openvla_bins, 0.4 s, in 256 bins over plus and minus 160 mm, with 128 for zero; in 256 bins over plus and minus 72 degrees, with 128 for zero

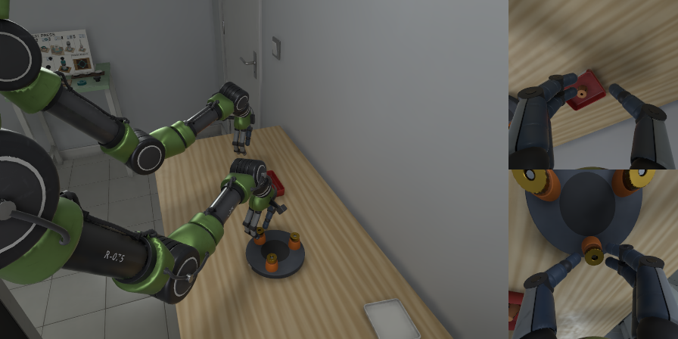R 17 177 1043, -6 86 50, -64 35 -68, 35, tips 0 -27 145, 12 25 146, -12 25 146. L -36 -84 1272, 2 81 58, 34 -55 76, 45, tips 0 32 145, 12 -31 146, -12 -31 147. Base. Camera 817, -2 -81 -58

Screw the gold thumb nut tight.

128 129 129 128 131 130 45 128 135 128 128 123 128 128 122 128 128 128 128 128 128 128 92 128 128 128 128 128 128 128 128 128 128 128 128
